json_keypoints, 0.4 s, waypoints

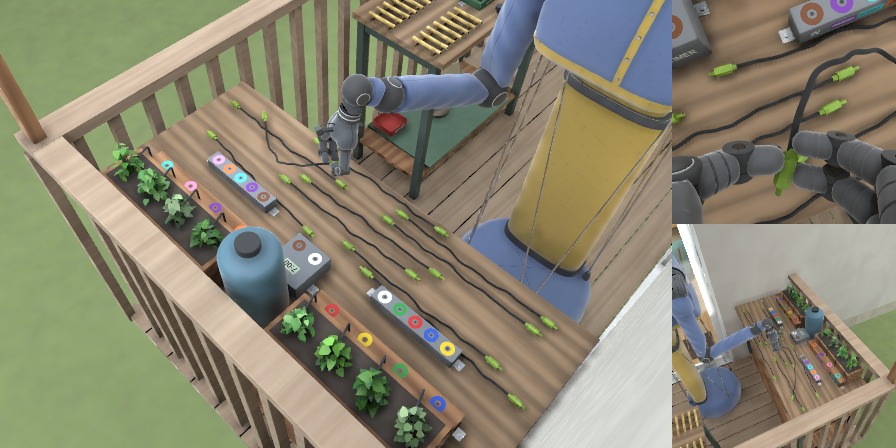R 617 -432 945, 24 -11 -97, -44 -90 -1, 5, tips 0 -11 156, 15 16 158, -15 17 160. Base. Camera 1377 342 2195, -41 -41 -81, -70 71 0
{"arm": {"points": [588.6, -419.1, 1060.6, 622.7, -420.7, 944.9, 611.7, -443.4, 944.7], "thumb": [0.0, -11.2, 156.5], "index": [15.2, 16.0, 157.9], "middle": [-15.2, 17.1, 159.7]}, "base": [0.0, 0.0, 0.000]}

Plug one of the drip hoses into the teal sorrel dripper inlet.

{"arm": {"points": [575.1, -458.5, 1056.0, 649.0, -487.6, 965.4, 640.1, -505.4, 966.1], "thumb": [0.0, 7.3, 143.6], "index": [15.2, 2.4, 150.5], "middle": [-15.2, -3.7, 149.0]}, "base": [0.1, 0.0, 0.001]}
